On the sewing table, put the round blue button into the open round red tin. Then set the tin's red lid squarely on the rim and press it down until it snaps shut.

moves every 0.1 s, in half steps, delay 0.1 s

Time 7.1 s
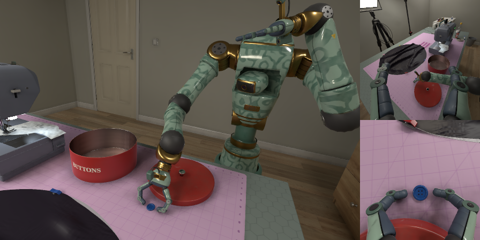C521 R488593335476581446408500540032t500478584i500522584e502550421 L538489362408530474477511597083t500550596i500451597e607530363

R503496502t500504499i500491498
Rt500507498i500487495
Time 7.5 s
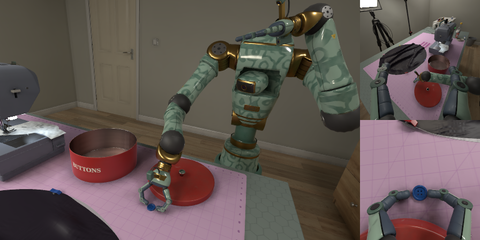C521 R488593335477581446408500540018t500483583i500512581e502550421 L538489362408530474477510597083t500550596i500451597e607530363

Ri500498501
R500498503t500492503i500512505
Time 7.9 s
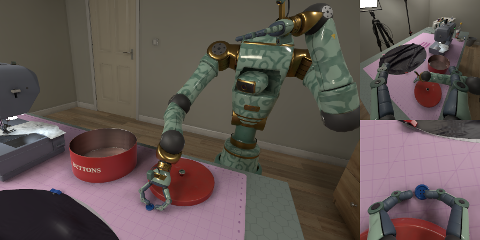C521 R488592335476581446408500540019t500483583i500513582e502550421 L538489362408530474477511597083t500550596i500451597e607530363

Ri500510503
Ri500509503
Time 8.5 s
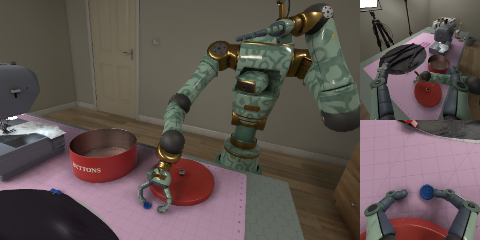C521 R489592335476581446408500540032t500478585i500521583e502549421 L538489362408530474477510597083t500550596i500451597e607530363

Ri500497502
Ri500496502
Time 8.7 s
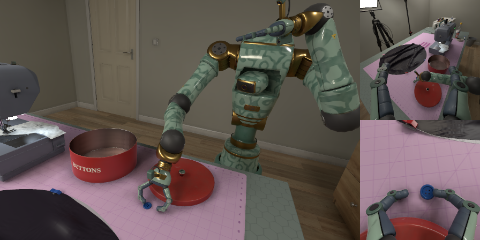C521 R488592335476581446408500540029t500481585i500521583e502549421 L538489362408530474477511597083t500550596i500451597e607530363

Ri500496502
Ri500496502
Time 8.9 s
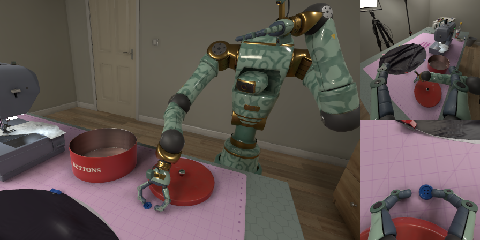C521 R488592335476581446408500540024t500484585i500519583e502549421 L538489362408530474477511597083t500550596i500451597e607530363

Rt500499500i500496502
Rt500496500i500496502
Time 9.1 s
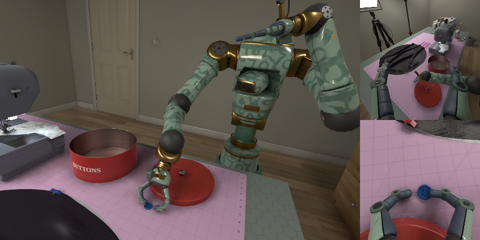C521 R488592335476581446408500540021t500484585i500517583e502549421 L538489362408530474477511597083t500550596i500451597e607530363

hold
Ri500497502
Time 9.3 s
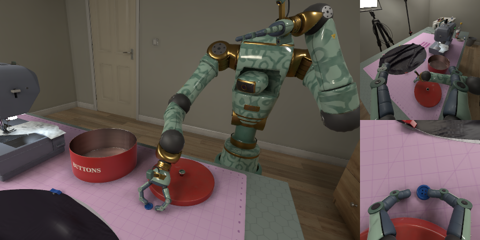C521 R488592335476581446408500540021t500482585i500514583e502549421 L538489362408530474477511597083t500550596i500451597e607530363

Ri500497502
Ri500497502
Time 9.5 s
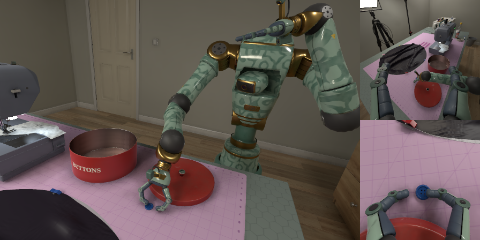C521 R488592335476581446408500540021t500480585i500512583e502549421 L538489362408530474477511597083t500550596i500451597e607530363

Ri500497502
Ri500497502
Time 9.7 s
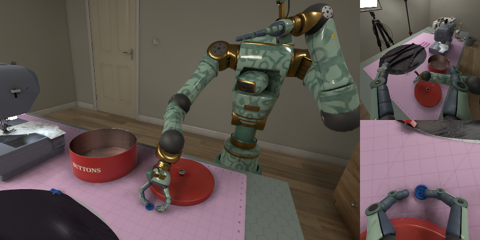C521 R488592335476581446408500540019t500480585i500510583e502549421 L538489362408530474477511597083t500550596i500451597e607530363

Ri500497502
Ri500497502
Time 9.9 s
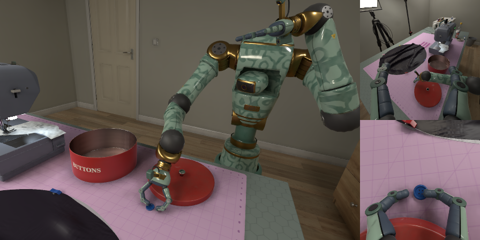C521 R488592335476581446408500540017t500480585i500508583e502549421 L538489362408530474477511597083t500550596i500451597e607530363

Ri500497502
Ri500498503
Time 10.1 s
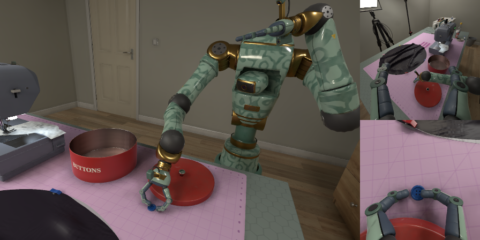C521 R488592335476581446408500540014t500480585i500505582e502549421 L538489362408530474477510597083t500550596i500451597e607530363

Ri500498503
Rt500502499
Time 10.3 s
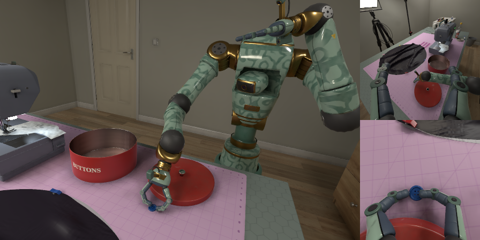C521 R488592335476581446408500540012t500480585i500503582e502549421 L538489362408530474477511597083t500550596i500451597e607530363

Rt500508498i500499500
Rt500509498i500497499
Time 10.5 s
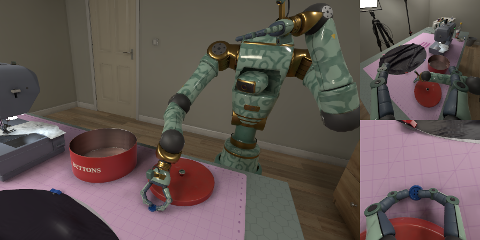C521 R488592335476581446408500540010t500481584i500502583e502549421 L538489362408530474477511597083t500550596i500451597e607530363

hold
R502498501t500505499i500498500
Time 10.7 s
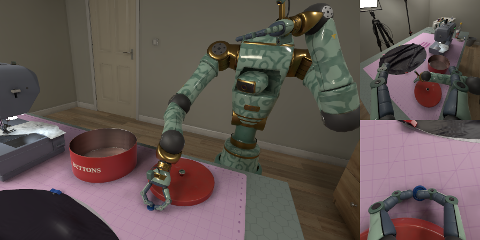C521 R488593335476581446408500540002t500487583i500500581e502549421 L538489362408530474477510597083t500550596i500451597e607530363

R503490502t500504499i500498501
R502478504
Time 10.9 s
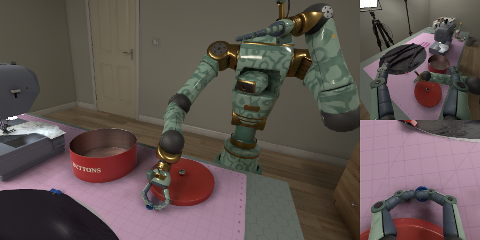C521 R488592335477581446408500540000t500489583i500499581e502549421 L538489362408530474477510597083t500550596i500451597e607530363

R497464508t500503500i500497500
R489454514499504502500t500504499
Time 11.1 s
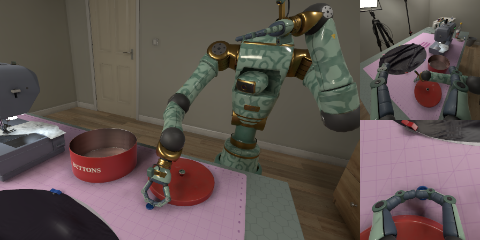C521 R488590335477581446408500540000t500490583i500499582e502549422 L538489362408530474477510597083t500550596i500451597e607530363

R490464515i500497499
hold
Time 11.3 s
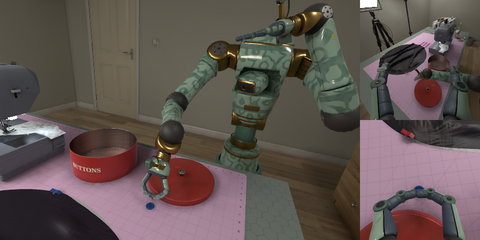C521 R487585337475580446409500541000t500491584i500499583e499548423 L538489362408530474477511597083t500550596i500451597e607530363

Rt500504499
R502498501
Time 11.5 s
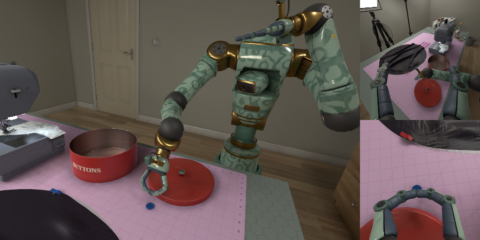C521 R487584337475581446409500542000t500491584i500499583e498548424 L538489362408530474477511597083t500550596i500451597e607530363

R502502501t500502499i500499499
R503510500t500495500i500509501
R504518498t500489501i500519501
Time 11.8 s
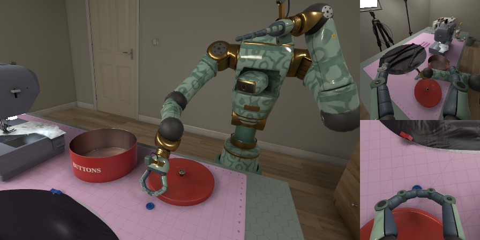C521 R486585337475581446409500542000t500492584i500500584e499548424 L538489362408530474477511597083t500550596i500451597e607530363

R504520498t500487500i500520501
R503518500t500491500
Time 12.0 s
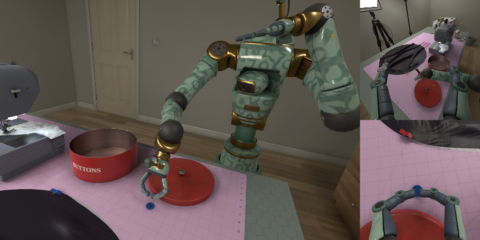C521 R487587337475581446409500542008t500487584i500506584e499548424 L538489362408530474477511597083t500550596i500451597e607530363

R503514502
R503508502
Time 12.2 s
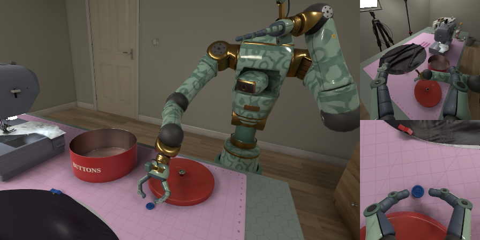C521 R487589337475581446409500542027t500479584i500518585e500549423 L538489362408530474477511597083t500550596i500451597e607530363

R502504501
Ri500501500
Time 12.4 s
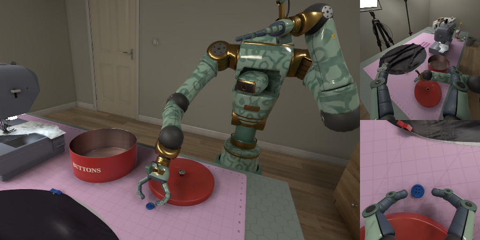C521 R487590337475581446409500542031t500478584i500520585e500549423 L538489362408530474477511597083t500550596i500451597e607530363

hold
hold
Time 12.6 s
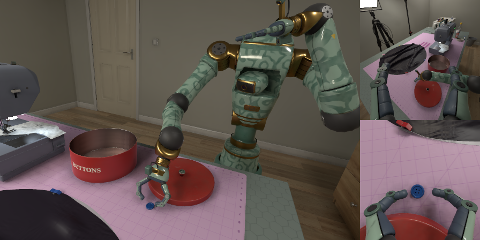C521 R487590337475581446409500541032t500478584i500521585e500549423 L538489362408530474477511597083t500550596i500451597e607530363

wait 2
R504502498
R505504497
R505506497
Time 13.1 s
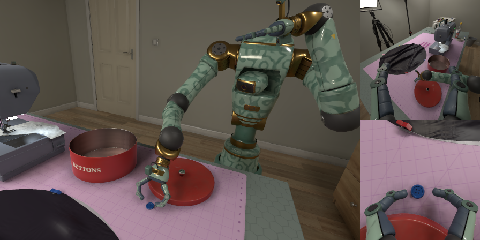C521 R487591336475581446409500542032t500478584i500521585e501549423 L538489362408530474477511597083t500550596i500451597e607530363

R503508500
R502508501
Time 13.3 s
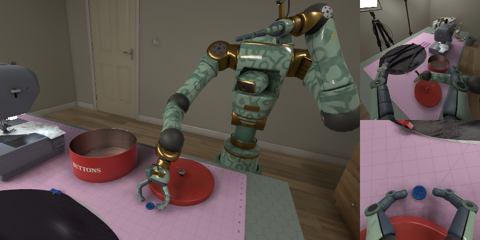C521 R488592336475581446409500542032t500478584i500521585e501549422 L538489362408530474477511597083t500550596i500451597e607530363

R502508501
R502510501
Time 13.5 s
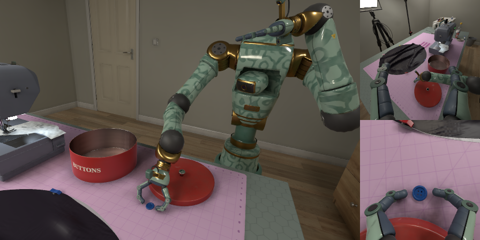C521 R488593336475581446409500541032t500478584i500521585e502549422 L538489362408530474477511597083t500550596i500451597e607530363

R502498501
hold
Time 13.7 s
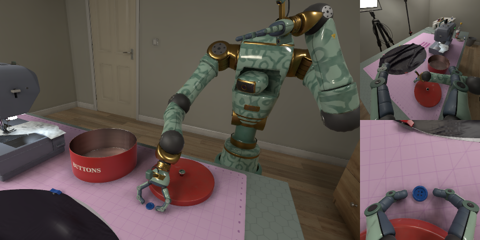C521 R488593336475580446409500541032t500478583i500522584e502549422 L538489362408530474477511597083t500550596i500451597e607530363

Rt500500501
hold
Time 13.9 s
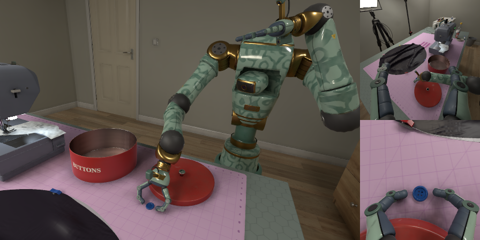C521 R488593336475581446409500541032t500478584i500522584e502549422 L538489362408530474477510597083t500550596i500451597e607530363

hold
Ri500500501
R500498503
hold
R500500503
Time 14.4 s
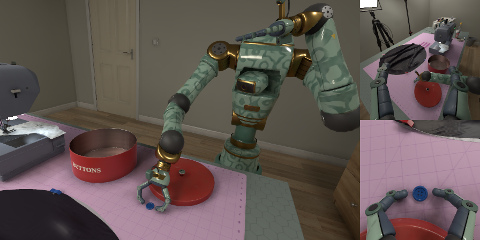C521 R488593336475581446409500541031t500478584i500521585e502549422 L538489362408530474477511597083t500550596i500451597e607530363

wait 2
Rt500505500i500495500
hold
Ri500495500
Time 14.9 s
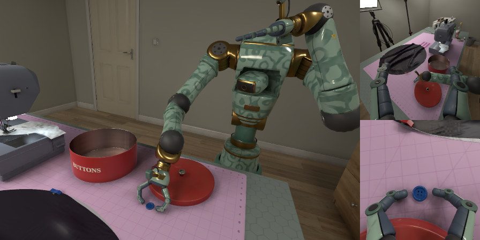C521 R487593336475581446409500541030t500479584i500521585e502549422 L538489362408530474477511597083t500550596i500451597e607530363

R503500502t500502500i500495500
Rt500502500i500495500
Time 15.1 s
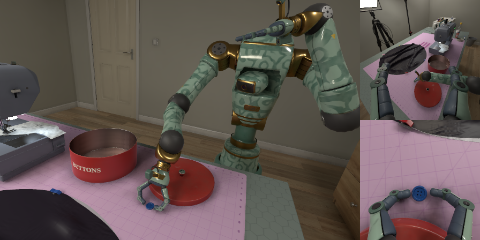C521 R487593336475581446409500542024t500483584i500517585e502549422 L538489362408530474477511597083t500550596i500451597e607530363

Rt500499500i500495500
Rt500497500i500495500
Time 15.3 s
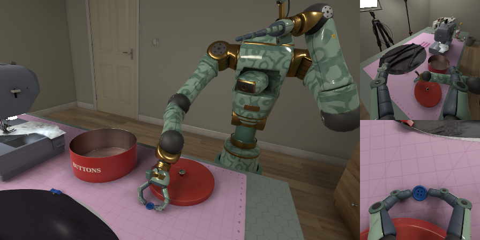C521 R488593336475581446409500542020t500484584i500515585e502549422 L538489362408530474477510597083t500550596i500451597e607530363

Ri500497500
Rt500502500i500497499
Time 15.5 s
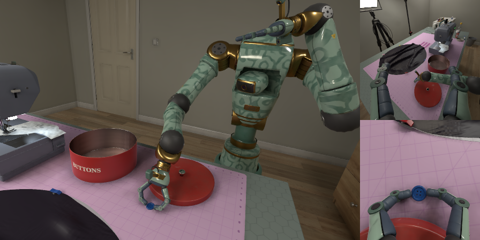C521 R487593336475581446409500542019t500483584i500513585e502549422 L538489362408530474477511597083t500550596i500451597e607530363

Rt500505499i500495497
R502496501
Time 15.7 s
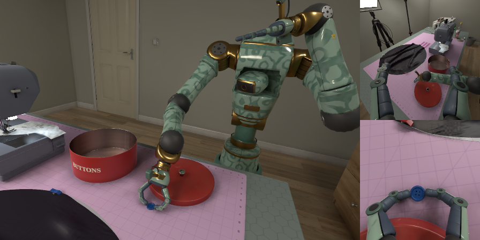C521 R488593336475581446409500542018t500482584i500511584e502549422 L538489362408530474477511597083t500550596i500451597e607530363

R502488501t500505499i500494497
R500478503i500495498
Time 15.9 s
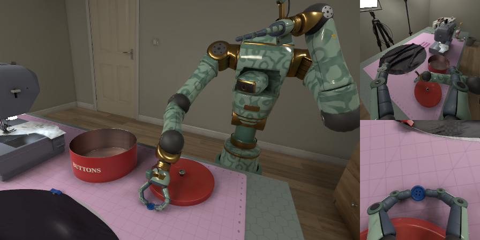C521 R488592336475581446409500541017t500483584i500511584e502549422 L538489362408530474477510597083t500550596i500451597e607530363

R498466506t500503499i500496499
R492452514500504500500
